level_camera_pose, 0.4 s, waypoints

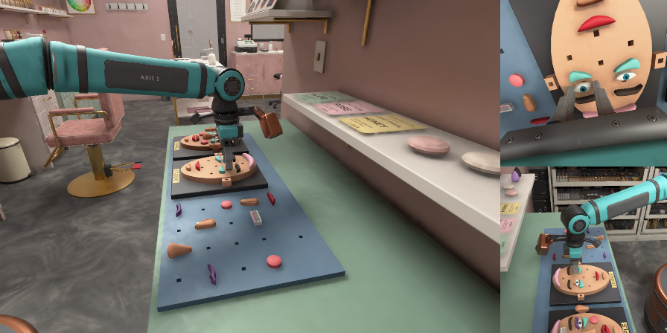R -68 345 745, 0 100 0, -22 0 97, 31. Camera 418, 0 43 90, 100 1 0
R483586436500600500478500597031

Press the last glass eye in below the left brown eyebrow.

R483588436500600500478500597000
